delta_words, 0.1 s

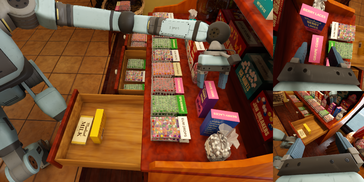R -379 287 35, 67 41 62, 75 -36 -56, 94. L 252 454 378, -4 79 -61, -100 0 6, 64. Camera 1443, -3 79 62, 100 4 0

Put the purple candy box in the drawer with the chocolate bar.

R right 0 L right 4 down 19 near 5 tipaway 0 close 6
